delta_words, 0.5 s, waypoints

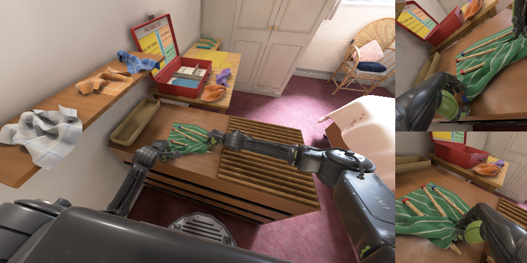R 60 595 412, -41 91 1, 2 -1 100, 0, tips 15 38 125, 21 51 126, 4 48 126, -12 47 122, -28 49 109. L -164 598 348, -1 100 7, 3 7 -100, 40, tips 15 -19 124, 21 -74 125, 4 -74 125, -13 -74 122, -28 -77 109. Base. Head 12 50. Camera 1315, 0 77 64, 100 0 0

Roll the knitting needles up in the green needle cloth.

R right 0t501511496i499493498m500497499r500500500l500500500 L right 8 up 27 away 10 cw 6 close 5t500495500i500501500m500501500r500500500l501501500 B500500500 E499500
